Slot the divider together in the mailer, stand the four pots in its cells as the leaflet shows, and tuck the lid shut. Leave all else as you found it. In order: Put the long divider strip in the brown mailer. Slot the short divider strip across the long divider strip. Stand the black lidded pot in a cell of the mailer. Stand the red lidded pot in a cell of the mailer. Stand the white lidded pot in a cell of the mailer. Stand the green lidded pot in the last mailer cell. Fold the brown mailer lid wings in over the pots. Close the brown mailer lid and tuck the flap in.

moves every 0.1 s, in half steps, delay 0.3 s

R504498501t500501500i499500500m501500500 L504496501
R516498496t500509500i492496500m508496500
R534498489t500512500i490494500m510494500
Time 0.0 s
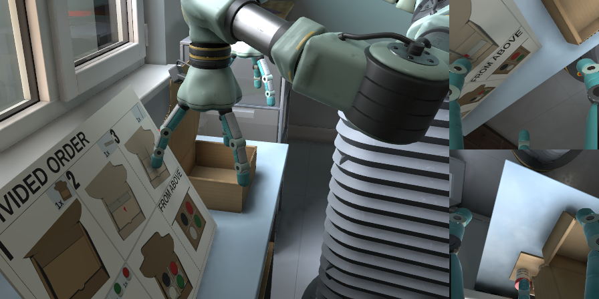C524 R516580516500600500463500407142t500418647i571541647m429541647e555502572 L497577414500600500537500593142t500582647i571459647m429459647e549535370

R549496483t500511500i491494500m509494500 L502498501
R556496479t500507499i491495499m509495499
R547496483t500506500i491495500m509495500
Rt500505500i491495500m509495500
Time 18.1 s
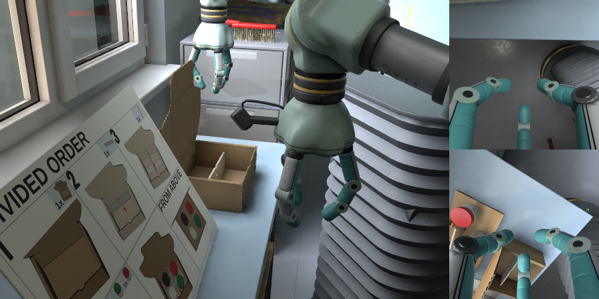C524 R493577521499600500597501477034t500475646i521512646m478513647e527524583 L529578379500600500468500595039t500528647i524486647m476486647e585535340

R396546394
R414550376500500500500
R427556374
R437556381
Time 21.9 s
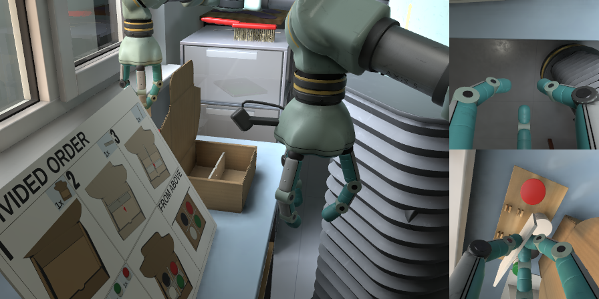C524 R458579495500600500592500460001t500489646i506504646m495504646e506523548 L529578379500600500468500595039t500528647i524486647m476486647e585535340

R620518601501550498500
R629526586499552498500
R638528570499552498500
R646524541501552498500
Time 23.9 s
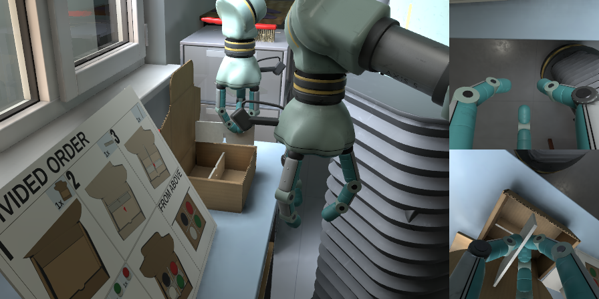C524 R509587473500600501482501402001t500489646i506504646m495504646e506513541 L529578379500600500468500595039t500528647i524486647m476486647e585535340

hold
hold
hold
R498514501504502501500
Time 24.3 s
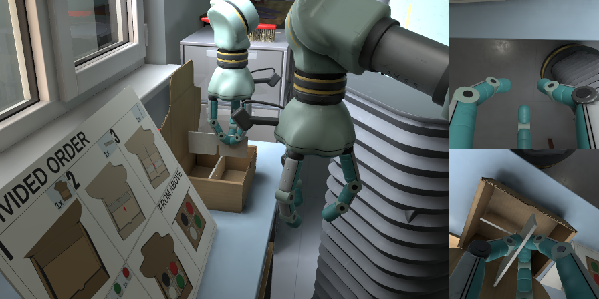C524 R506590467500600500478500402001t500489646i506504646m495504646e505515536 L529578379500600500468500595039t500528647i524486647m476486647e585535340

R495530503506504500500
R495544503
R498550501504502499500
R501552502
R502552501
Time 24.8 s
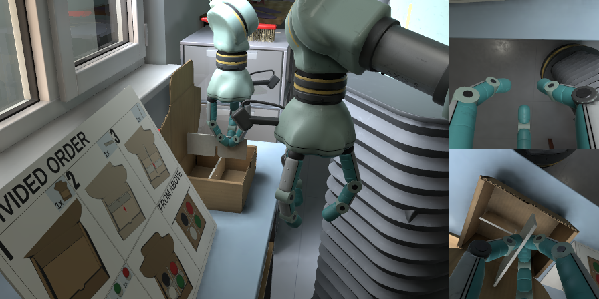C524 R505592467500600501477501403001t500489646i506504646m495504646e504516535 L529578379500600500468500595039t500528647i524486647m476486647e585535340

R504550501500498500500
R506548500500496500500
R506542500
R504532501499496502500
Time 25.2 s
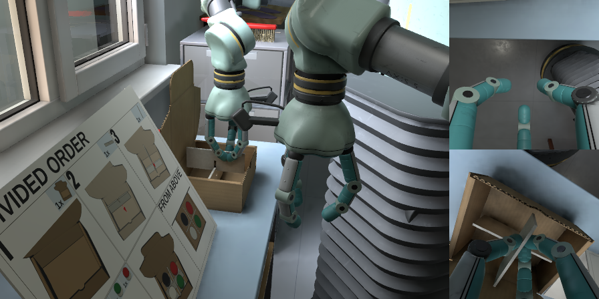C524 R505601468500600504476504403001t500489646i506504646m495504646e503521533 L529578379500600500468500595039t500528647i524486647m476486647e585535340

R504518501
hold
hold
hold
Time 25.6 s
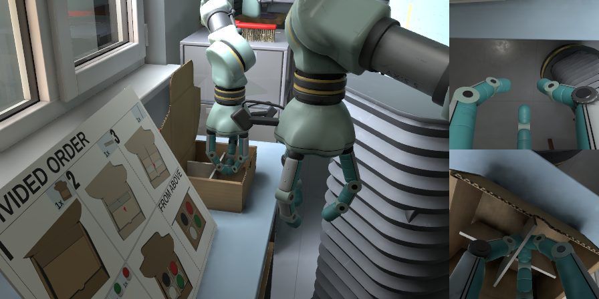C524 R505608467500600504478504403001t500489646i506504646m495504646e503527532 L529578379500600500468500595039t500528647i524486647m476486647e585535340

Rt500506497i492495495m508495495
R502498501t500499500i499500500m501500500
Rt500499500i501501500m499501500
R502496501t500498500i502501500m498501500
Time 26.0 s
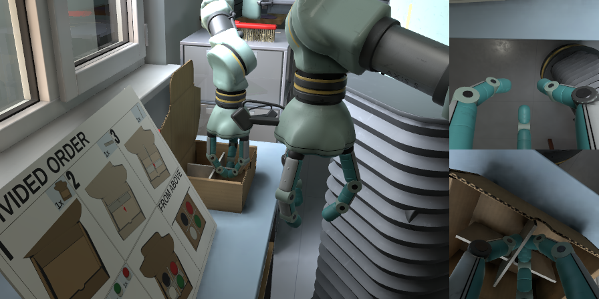C524 R505609467500600503479503402001t500489646i506504646m495504646e503528532 L529578379500600500468500595039t500528647i524486647m476486647e585535340

R501492502t500497499i503502499m497502499
R501484502t500492500i508504500m491505500
R501462504500498500500t500484500i515508500m484509500
R503442511500496500500t500478501i521511501m478511501
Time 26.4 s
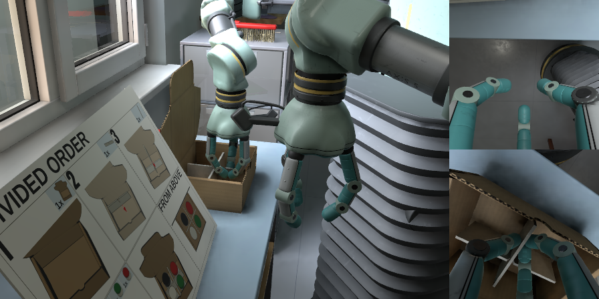C524 R505609467500600503479503402006t500486647i508505646m493505647e503527532 L529578379500600500468500595039t500528647i524486647m476486647e585535340

R505424545501486498500t500476500i523513500m476513500
R510418584499476498500t500486500m483509500
R515420624499466498500
R520428644498460499500
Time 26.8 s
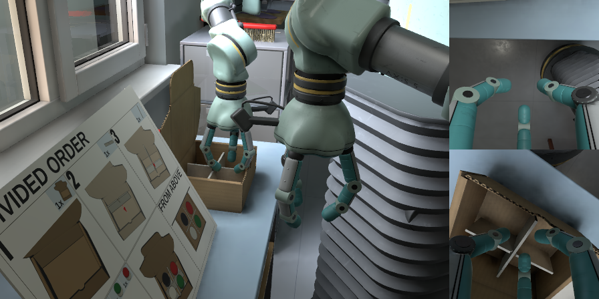C524 R505603468500600503480503402045t500466647i525514647m475515647e503524533 L529578379500600500468500595039t500528647i524486647m476486647e585535340

R519436654500454500500
R518442656501452498500
R510446657501450498500
R496450655501448498500
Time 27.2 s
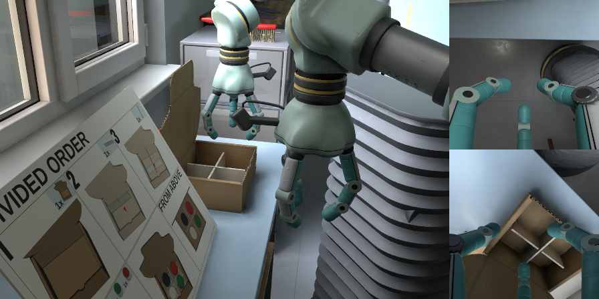C524 R508591487500600502498502400071t500456647i537522646m462522647e508517551 L529578379500600500468500595039t500528647i524486647m476486647e585535340

R465454646501446498500
R433462628501444498500
R392476589501444498500
R365490547501444498500
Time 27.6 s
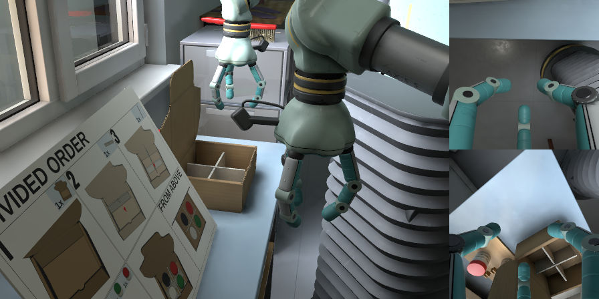C524 R508582512500600502526502403071t500456647i538522646m462522647e523518577 L529578379500600500468500595039t500528647i524486647m476486647e585536340

R348506505500444500500
R344514470500444500500
R354522438499444502500
R370526411499446502500e409514373
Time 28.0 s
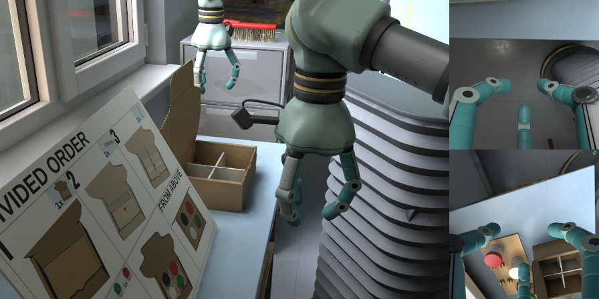C524 R491579526501600501555500416071t500456647i538522646m462522647e530521586 L529578380500600500468500595039t500528647i524486647m476486647e585536340

R401532383499448502500
R433534361499448502500
R467536344499450504500
R494536338499452504500
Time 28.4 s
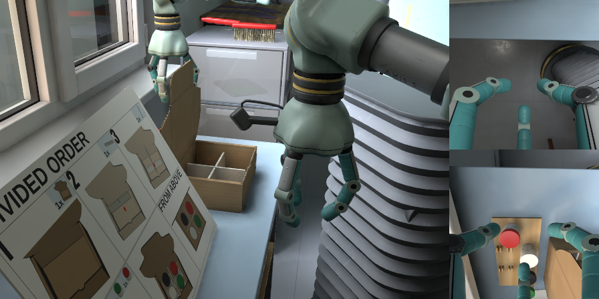C524 R466583515502600501580499440071t500456647i538522646m462522647e514524566 L529578380500600500468500595039t500528647i524486647m476486647e585535340

R510536340499456504500
R517536353498462501500
R516536382498470501500
R515532415498478499500
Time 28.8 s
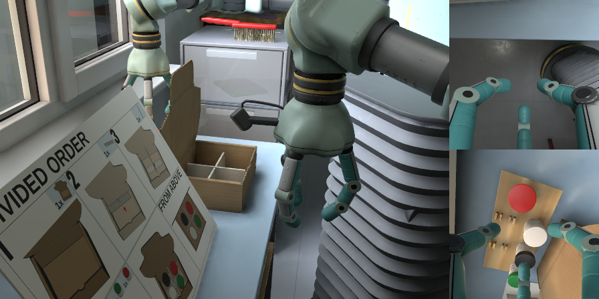C524 R461588493501600501592500461071t500456647i538522646m462522647e507527550 L529578379500600500468500595039t500528647i524486647m476486647e585535340

R510520451
R507510477
hold
R502498501499500502500
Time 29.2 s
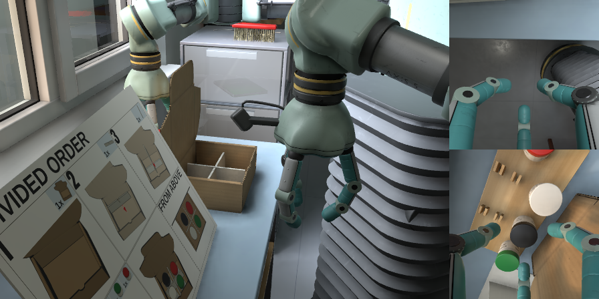C524 R464594474501600500597499477071t500456647i538522646m462522647e503531534 L529578379500600500468500595039t500528647i524486647m476486647e585535340

hold
hold
hold
R502512501t500505500i496498500m504498500
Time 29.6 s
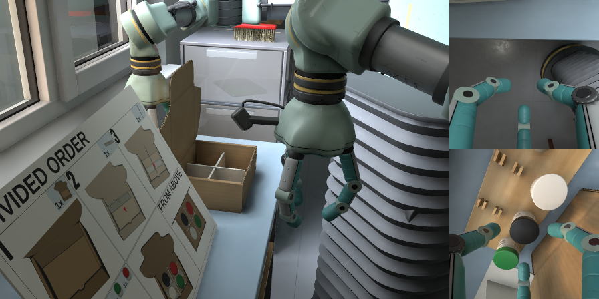C524 R464595472500600500598499478071t500456647i538522646m462522647e503532532 L529578379500600500468500595039t500528647i524486647m476486647e585535340

R503526503
R503536503t500505500i496498500m504497500
R504536501t500505500i496498500m504497500
R502528501t500505500i496498500m505497500
R502522501t500506500i496498500m505498500
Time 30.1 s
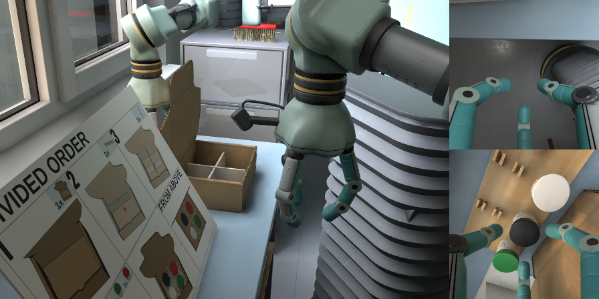C524 R464598473500600500598500478064t500460647i535520646m465520647e503533532 L529578379500600500468500595039t500528647i524486647m476486647e585535340

Rt500506500i496498500m505498500
Rt500506500i496498500m505498500
Rt500506500i496498500m504497500
Rt500506500i496498500m504497500
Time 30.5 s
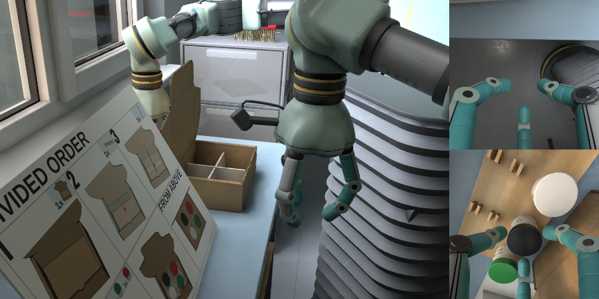C524 R464603473500600500598500478053t500467647i530518646m470517647e503537532 L529578379500600500468500595039t500528647i524486647m476486647e585535340

Rt500500499i499499501m500499500
R502494501t500504498i496497499m505497498
R503476503t500507497i492495497m509494496
R503450505500504500500t500510496i489493495m512493495
R504414520499510502500t500510497
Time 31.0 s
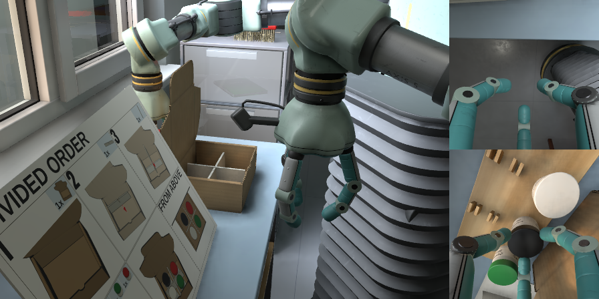C524 R464603473500600500598500478045t500472647i527516647m473516647e503537532 L529578379500600500468500595039t500528647i524486647m476486647e585535340

R508392538499516502500i490494496e505428533
R512390572501520502500
R515404603501524502500t500509497
R520430629501526502500
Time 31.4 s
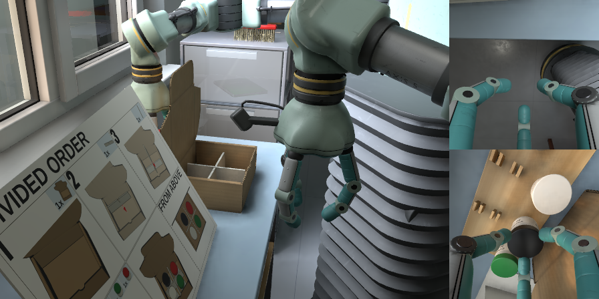C524 R464598473500600500597500477043t500473646i526516646m474515646e503534533 L529578379500600500468500595039t500528647i524486647m476486647e585535340

R522452644499530502500
R526472652499530502500
R532484651500532500500
R549488644501532502500
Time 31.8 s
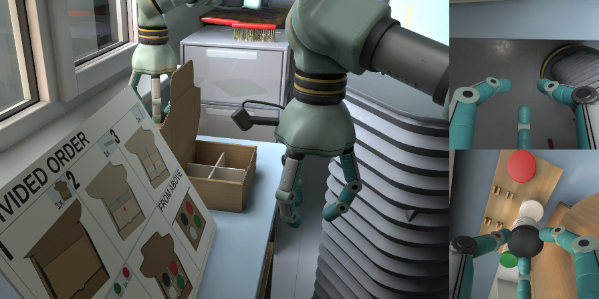C524 R466582487498600500594502465042t500473646i526516646m474515646e506523546 L529578379500600500468500595039t500528647i524486647m476486647e585535340

R572488630501532502500
R603484595501534502500
R627484557499534502500
R642482507499534502500
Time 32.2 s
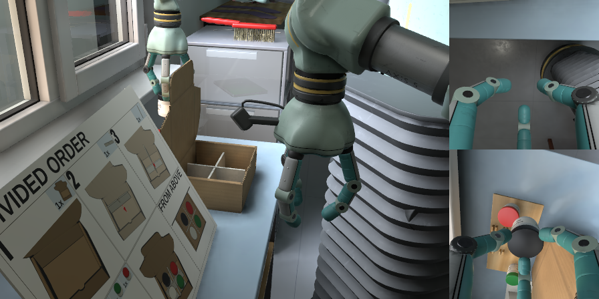C524 R470578512497600500586503449042t500473646i526516646m474515646e516521568 L529578379500600500468500595039t500528647i524486647m476486647e585535340

R641484467499534502500
R628488428499534502500
R607494398499534502500
R569502372499534502500
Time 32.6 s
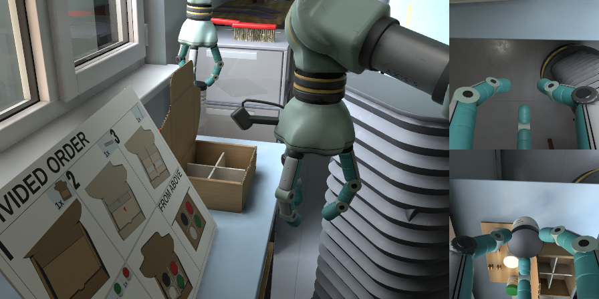C524 R488576524495600501575505434042t500473646i526516646m474515646e528521584 L529578380500600500468500595039t500528647i524486647m476486647e585535340

R530510357499532502500
R490516353498532501500
R462522353497530503500
R446524359497530503500
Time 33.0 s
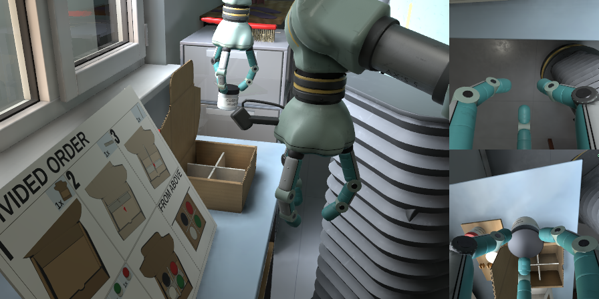C524 R507576508492600502558506419042t500473646i526516646m474515646e520515573 L529578380500600500468500595039t500528647i524486647m476486647e585535340

R439526363496528505500
R436528370496526505500
R440530380497522503500
R449530404497518503500
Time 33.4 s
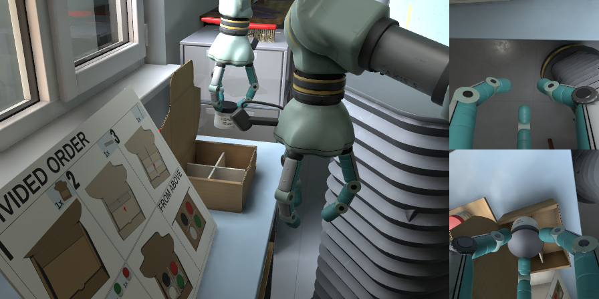C524 R503579487492600503545506411042t500473646i526516646m474515646e511512555 L529578379500600500468500595039t500528647i524486647m476486647e585535340

R464528431497512503500
R478518460
hold
hold
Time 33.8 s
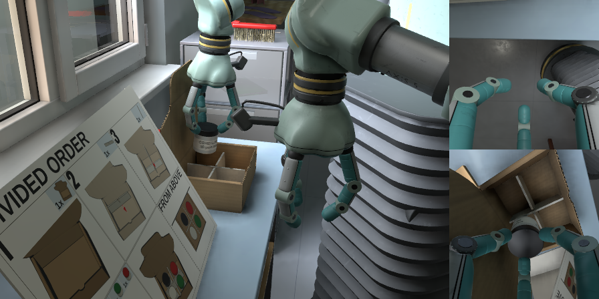C524 R493584467491600503533506406042t500473646i526516646m474515646e504514535 L529578379500600500468500595039t500528647i524486647m476486647e585535340

hold
hold
R501516502
R503536503
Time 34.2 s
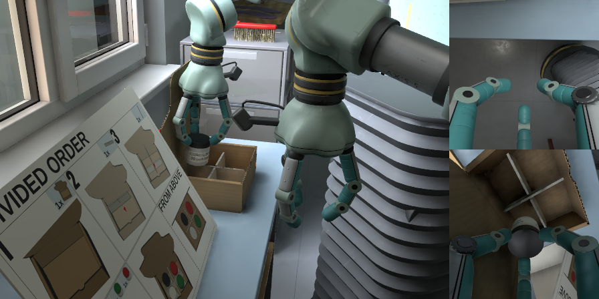C524 R490587462490599502530505405042t500473646i526516646m474515646e503517530 L529578379500600500468500595039t500528647i524486647m476486647e585535340

R503556505499500498500
R503564505499500496500
R502564507499500496500
R503558505499500496500
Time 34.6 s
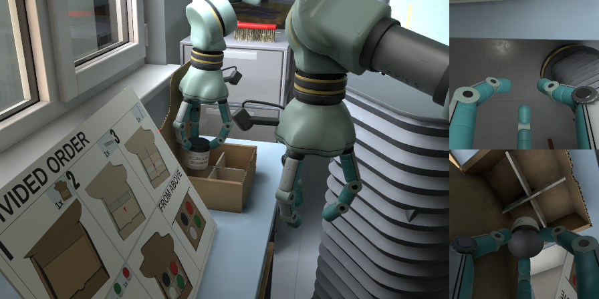C524 R490590462490599502530505405042t500473646i526516646m474515646e503518530 L529578379500600500468500595039t500528647i524486647m476486647e585535340

R503546503
R501534502499500498500
hold
hold
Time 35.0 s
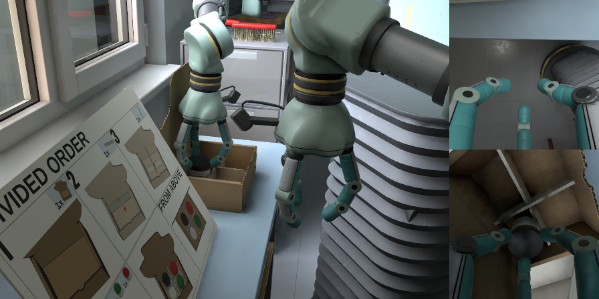C524 R490601462492600502530504405042t500473646i526516646m474515646e502526530 L529578379500600500468500595039t500528647i524486647m476486647e585535340

hold
hold
Rt500504498i494497498m506497498
Rt500499500i499500500m501500500
R502496501t500499500i501501500m499501500
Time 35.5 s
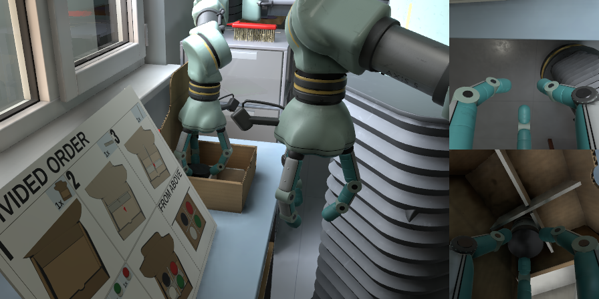C524 R490604463493600501530503405042t500473646i526516646m474515646e502529530 L529578379500600500468500595039t500528647i524486647m476486647e585535340

Rt500498500i502501500m498501500
R502490501t500497500i503502500m497502500
R501484502t500491500i507504500m493504500
R507466506t500487500i510505500m490505500
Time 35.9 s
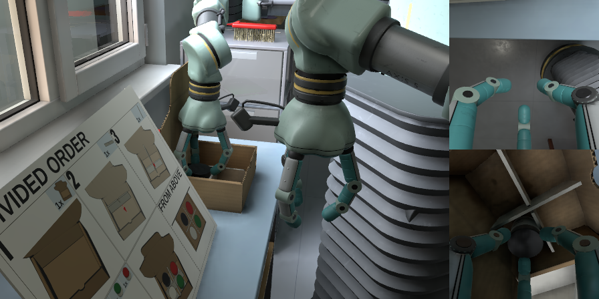C524 R490604462493600501530503405046t500471647i528516646m473516647e502529530 L529578379500600500468500595039t500528647i524486647m476486647e585535340

R514450515t500489500i507504500
R539446545
R567454576
R591468607501500498500
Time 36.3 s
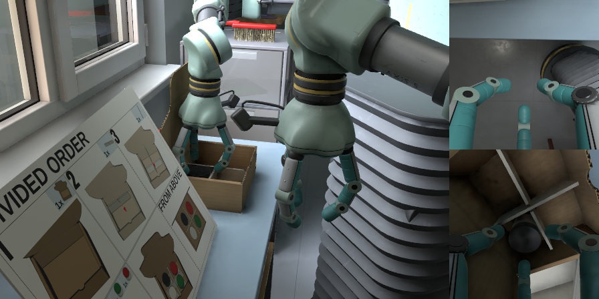C524 R490601463493600501531503405065t500460647i535521646m465520647e502528530 L529578379500600500468500595039t500528647i524486647m476486647e585535340

R602476620
R606480628499500496500
R604480629
R591478636
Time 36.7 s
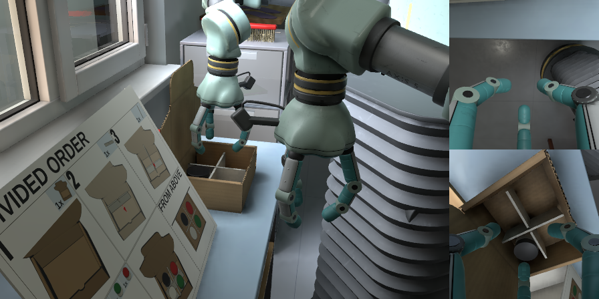C524 R500594475493600501530503405071t500456647i537522646m462522646e505521541 L529578379500600500468500595039t500528647i524486647m476486647e585535340

R573476641501500496500
R532472645
R489468643502500494500
R438466625
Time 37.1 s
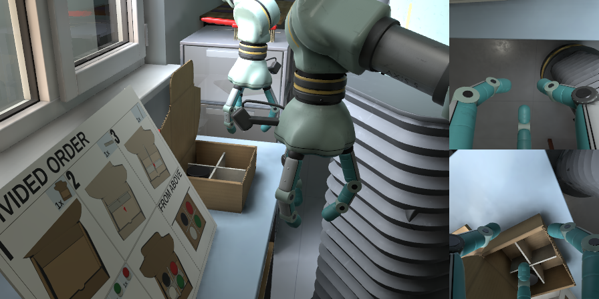C524 R516591496494600500531502405071t500456647i537522646m462522646e512519561 L529578379500600500468500595039t500528647i524486647m476486647e585535340

R398466603
R368468578501500496500
R352472556
R345482529501500498500
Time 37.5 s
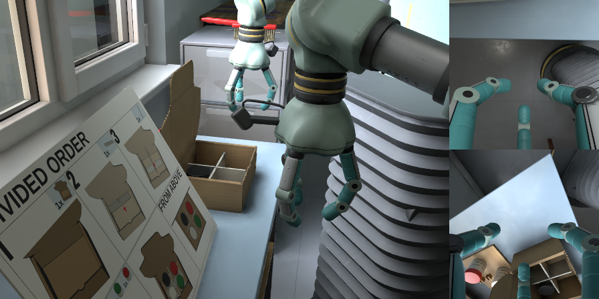C524 R514586518496600500531501405071t500456647i537522646m462522646e529521584 L529578380500600500468500595039t500528647i524486647m476486647e585535340

R345492502501500498500
R352508464
R361520434500500500500e409494385
R380538414e411510378
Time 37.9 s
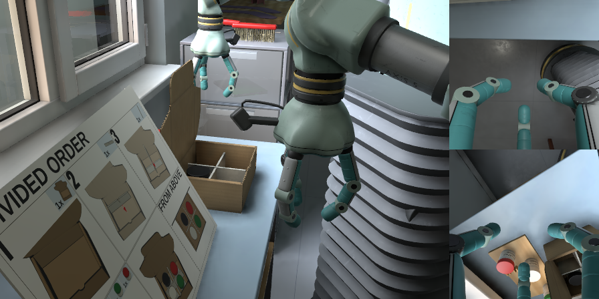C524 R490583526499600500531500405071t500456647i537522646m462522646e531522586 L529578379500600500468500595039t500528647i524486647m476486647e585535340

R397550411e421522379
R427558430499500502500e441534403
R454556453e460532430
R480540475
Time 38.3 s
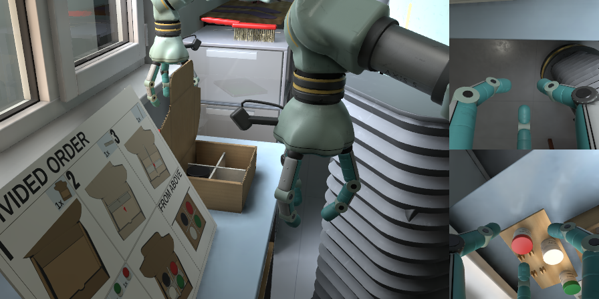C524 R468586517501600500531500405071t500456647i537522646m462522646e518521571 L529578379500600500468500595039t500528647i524486647m476486647e585535340

hold
hold
hold
hold
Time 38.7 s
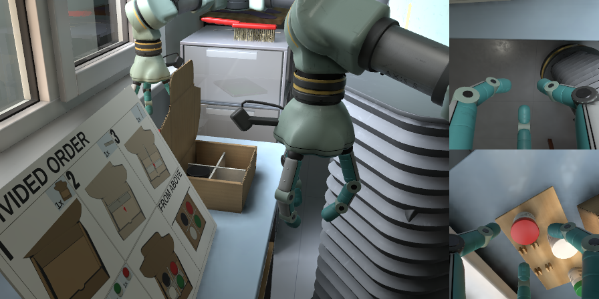C524 R460595510501600500531500405071t500456647i537522646m462522646e510525558 L529578379500600500468500595039t500528647i524486647m476486647e585535340

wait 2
R500512500t500505500i496497500m504498500
R500524500
R500534500t500505500m504498500
R502534499t500505500i496498500m504498500
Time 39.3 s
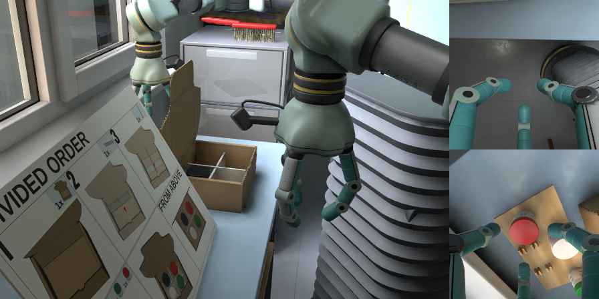C524 R460596509500600500531500405071t500456647i537522646m462522646e510526558 L529578379500600500468500595039t500528647i524486647m476486647e585535340

R502528499t500505500i496498500m504498500
R502522499t500505500i496498500m504497500
R502512501t500505500i496498500m504497500
Rt500505500i496498500m504498500
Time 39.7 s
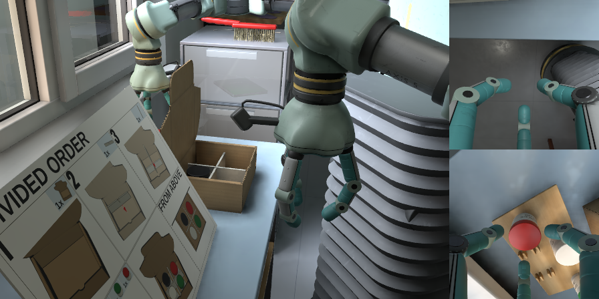C524 R459600509500600500531500405060t500462647i533519646m467519647e510529558 L529578379500600500468500595039t500528647i524486647m476486647e585535340

Rt500505500i496498500m504498500
Rt500505500i496498500m504498500
Rt500499500i501500500m504498500
Rt500501500i500499500m501500500
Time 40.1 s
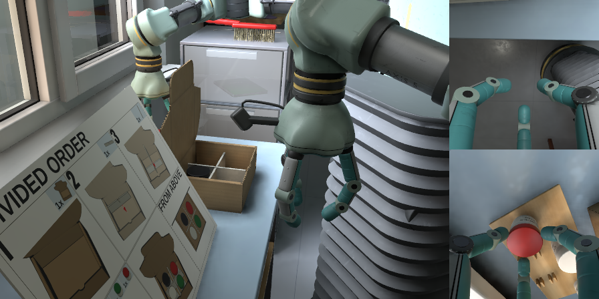C524 R459603509500600500531500405049t500469647i528517646m471516647e510530557 L529578379500600500468500595039t500528647i524486647m476486647e585535340

Rt500505498i495496498m504498498
R504494501t500509497i490494497m508495497
R506476502t500510497i487493496m511493496
R513456506i488493496
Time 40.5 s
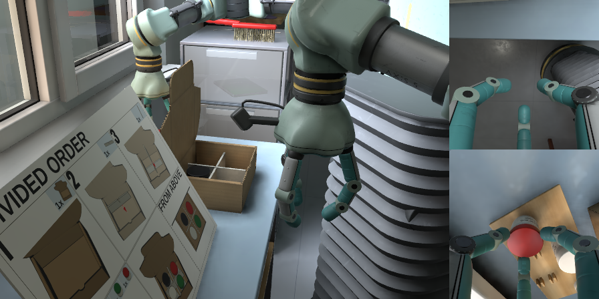C524 R459603509500600500531500405046t500470647i528517647m474515647e510530557 L529578379500600500468500595039t500528647i524486647m476486647e585535340

R536434519m510494496
R566424536501500502500t500509497
R593422553
R609424562501500504500
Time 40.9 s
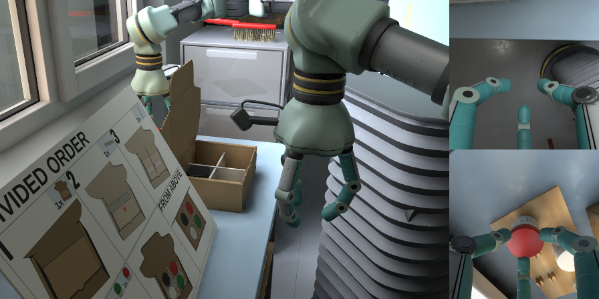C524 R460601509500600500531500405043t500472646i526516646m475514646e510529558 L529578379500600500468500595039t500528647i524486647m476486647e585535340

R619428563
R626432552501500502500
R633438531501500502500
R637446503501500502500
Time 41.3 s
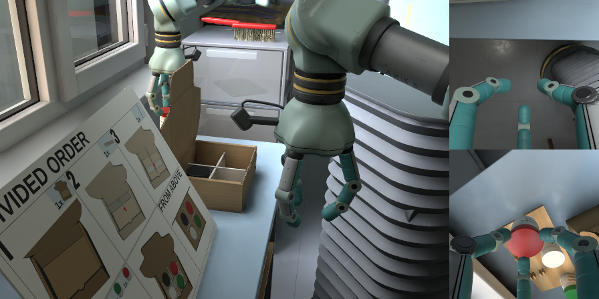C524 R472589516498600500530501405042t500472647i526516646m475514646e518523571 L529578379500600500468500595039t500528647i524486647m476486647e585535340

R630460464501500502500
R615476428503500503500e481464473
R580494392503500503500e441456424
R540506372503500503500
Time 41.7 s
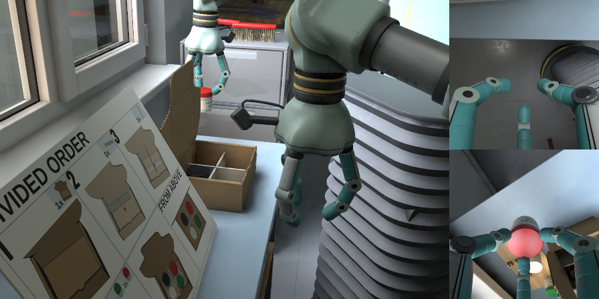C524 R492579523495600500530502405042t500472647i526516646m475514646e529520584 L529578380500600500468500595039t500528647i524486647m476486647e585535340

R495518363501500502500
R460524367499500504500
R442530378499500504500
R438532392i490492496m511495496
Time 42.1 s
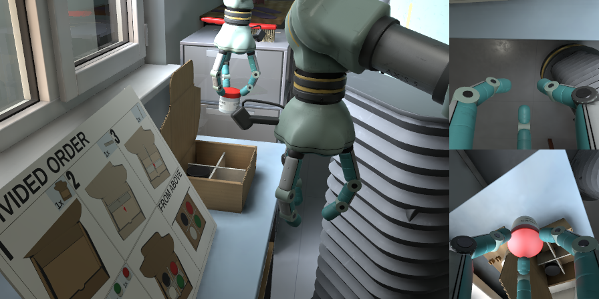C524 R507577509493600502530504405042t500472647i526516646m475514646e524514577 L529578380500600500468500595039t500528647i524486647m476486647e585535340

R448534416
R463532441
R480524469499500504500
hold
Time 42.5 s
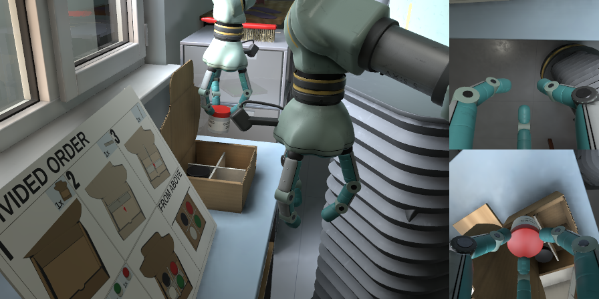C524 R499582489491600503530505405042t500472647i526516646m475514646e511513556 L529578379500600500468500595039t500528647i524486647m476486647e585535340

R499502498
hold
hold
R499516502
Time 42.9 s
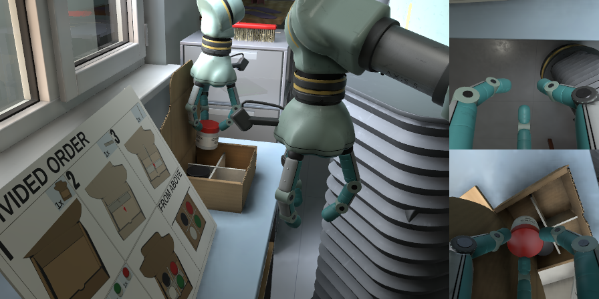C524 R494587481490599502530505405042t500472647i527515646m475515646e508516548 L529578379500600500468500595039t500528647i524486647m476486647e585535340

R498534499
R500556500499500498500
R501564498499500496500
R501564498497500495500
